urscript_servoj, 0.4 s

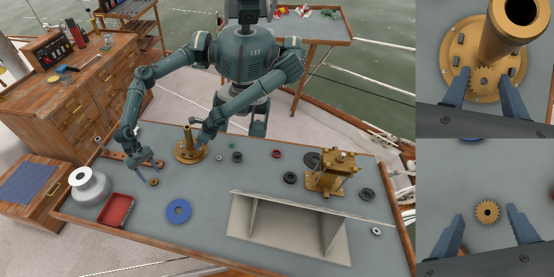R joints 87 39 -104 50 -55 59 -61, 645 -289 945, 25 43 -87, 87 -49 0, 59. L joints 113 -4 -131 86 -36 27 -38, 440 -136 968, 0 -49 -87, -100 0 0, 40. Torso joints 438. Base. Camera 1048 118 1724, -63 -21 -75, -26 96 -5
servoj([1.5142, 0.6827, -1.8126, 0.8705, -0.9685, 1.0300, -1.0570]) # right
rq_move(119) # right
servoj([1.9651, -0.0668, -2.2886, 1.4955, -0.6199, 0.4745, -0.6577]) # left
rq_move(162) # left
set_torso([0.438])
set_base([0.000, 0.000, 0.0000])

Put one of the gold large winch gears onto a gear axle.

servoj([1.9566, -0.0712, -2.2933, 1.4930, -0.6229, 0.4669, -0.6581]) # left
rq_move(182) # left
